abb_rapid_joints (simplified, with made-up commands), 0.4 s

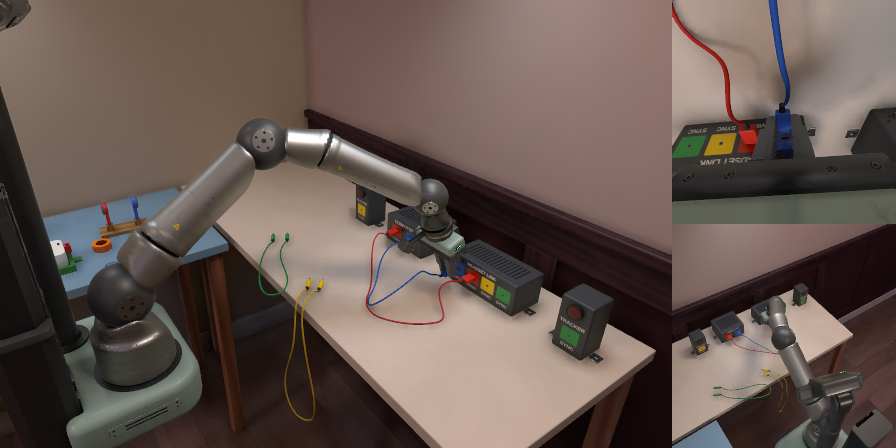R joints -4 49 -35 76 44 47 -41, 717 -178 54, 36 -1 -93, 3 100 0, 15. Torso joints 393. Camera -64 -844 698, 50 73 -46, 82 -57 -1
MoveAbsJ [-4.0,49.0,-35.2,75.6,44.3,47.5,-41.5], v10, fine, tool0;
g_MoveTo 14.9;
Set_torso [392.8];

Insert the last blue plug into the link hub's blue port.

MoveAbsJ [-3.5,50.3,-35.1,72.8,44.0,48.7,-40.4], v30, fine, tool0;
g_MoveTo 5.8;
